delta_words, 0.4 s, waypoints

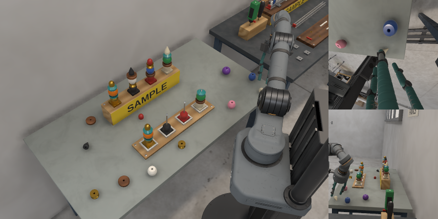R 522 1106 1143, -11 87 -49, 18 50 85, 61. Base. Camera 2027, 0 76 65, 100 0 0

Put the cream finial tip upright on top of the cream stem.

R left 4 down 1 near 4 cw 1 B500500500
